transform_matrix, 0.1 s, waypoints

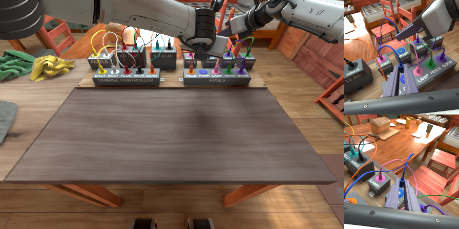R 804 -196 154, 71 42 -57, 52 -85 2, 13. L 680 -134 136, 77 -28 -57, -37 -93 -4, 13. Base. Head 0 49. Camera 149 0 378, 66 0 -75, 0 -100 0
right matrix: 0.477 0.523 0.707 0.804 0.315 -0.852 0.418 -0.196 0.821 0.023 -0.571 0.154; gripper: 0.013
left matrix: 0.516 -0.371 0.772 0.680 -0.241 -0.928 -0.285 -0.134 0.822 -0.039 -0.568 0.136; gripper: 0.013
base: 0.000 0.000 0.000
head: 0.002 0.850

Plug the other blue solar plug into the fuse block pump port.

right matrix: 0.464 0.498 0.733 0.811 0.259 -0.867 0.425 -0.192 0.847 -0.007 -0.531 0.122; gripper: 0.000
left matrix: 0.495 -0.341 0.799 0.686 -0.186 -0.940 -0.286 -0.136 0.849 -0.007 -0.528 0.103; gripper: 0.000
head: -0.001 0.845
